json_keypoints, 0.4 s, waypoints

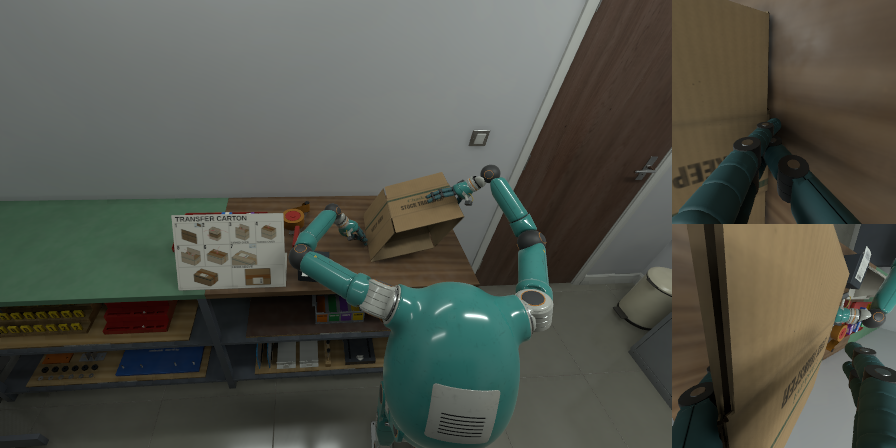R 604 -25 233, 4 65 -76, -28 74 62, 120, tips 0 -63 150, 12 74 147, -12 74 147. L 566 291 13, 13 -58 -80, -12 79 -60, 0, tips 0 -22 143, 12 -11 156, -12 -14 156. Base. Camera -613 346 1135, 75 4 -66, 9 -100 4
{"right": {"points": [599.2, -103.0, 323.8, 623.8, -76.1, 189.8, 585.0, 26.6, 276.0], "thumb": [0.0, -62.9, 149.7], "index": [11.5, 73.9, 146.7], "middle": [-11.5, 73.6, 147.0]}, "left": {"points": [549.9, 360.7, 108.7, 564.5, 298.6, 6.6, 566.9, 282.8, 18.5], "thumb": [0.0, -21.7, 143.2], "index": [11.5, -11.5, 155.9], "middle": [-11.5, -14.5, 156.4]}, "base": [0.0, 0.0, 0.000]}

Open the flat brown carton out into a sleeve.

{"right": {"points": [574.1, -100.0, 315.4, 620.2, -61.5, 188.4, 562.5, 35.7, 280.9], "thumb": [0.0, -77.4, 144.3], "index": [11.5, 73.5, 146.9], "middle": [-11.5, 72.9, 147.0]}, "left": {"points": [551.4, 310.6, 88.7, 576.9, 236.5, -2.7, 577.5, 222.2, 11.2], "thumb": [0.0, -35.2, 133.9], "index": [11.5, 10.0, 148.9], "middle": [-11.5, -10.8, 155.8]}}
